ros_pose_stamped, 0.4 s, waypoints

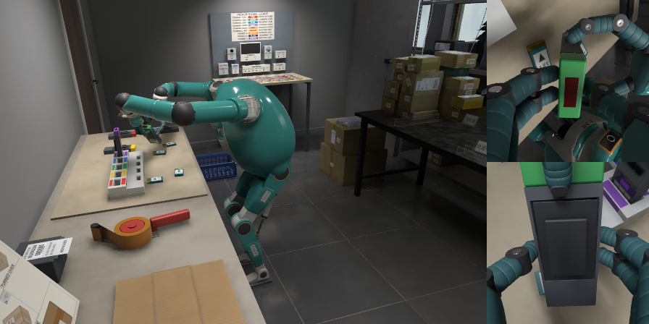R 490 -15 126, 34 64 -69, 90 -45 2, 51, tips 0 -35 145, 12 34 147, -12 34 146. L 511 35 167, -30 -64 -71, -33 -63 71, 17, tips 0 19 145, 12 -15 147, -12 -15 146. Base. Camera 489 1697 637, -24 -89 -38, -96 28 -3
right_pose: {position: {x: 0.4903, y: -0.0149, z: 0.1261}, orientation: {x: -0.779, y: -0.488, z: -0.340, w: 0.198}}
right_gripper: {position: 0.0514}
right_thumb: {thumb_x: 0.0000, thumb_y: -0.0346, thumb_z: 0.1450}
right_index: {index_x: 0.0115, index_y: 0.0339, index_z: 0.1466}
right_middle: {middle_x: -0.0115, middle_y: 0.0340, middle_z: 0.1464}
left_pose: {position: {x: 0.5107, y: 0.0348, z: 0.1665}, orientation: {x: 0.899, y: -0.214, z: -0.076, w: 0.375}}
left_gripper: {position: 0.0174}
left_thumb: {thumb_x: 0.0000, thumb_y: 0.0195, thumb_z: 0.1454}
left_index: {index_x: 0.0115, index_y: -0.0149, index_z: 0.1468}
left_middle: {middle_x: -0.0115, middle_y: -0.0151, middle_z: 0.1465}
base: {forward: 0.0000, left: 0.0000, turn_left: 0.000}

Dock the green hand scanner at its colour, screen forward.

right_pose: {position: {x: 0.4896, y: -0.0166, z: 0.1284}, orientation: {x: -0.777, y: -0.492, z: -0.338, w: 0.199}}
right_gripper: {position: 0.0522}
right_thumb: {thumb_x: 0.0000, thumb_y: -0.0364, thumb_z: 0.1451}
right_index: {index_x: 0.0115, index_y: 0.0356, index_z: 0.1467}
right_middle: {middle_x: -0.0115, middle_y: 0.0356, middle_z: 0.1464}
left_pose: {position: {x: 0.5105, y: 0.0345, z: 0.1668}, orientation: {x: 0.899, y: -0.209, z: -0.080, w: 0.376}}
left_gripper: {position: 0.0000}
left_thumb: {thumb_x: 0.0000, thumb_y: -0.0114, thumb_z: 0.1291}
left_index: {index_x: 0.0115, index_y: 0.0073, index_z: 0.1358}
left_middle: {middle_x: -0.0115, middle_y: 0.0069, middle_z: 0.1361}
base: {forward: 0.0000, left: 0.0005, turn_left: 0.000}
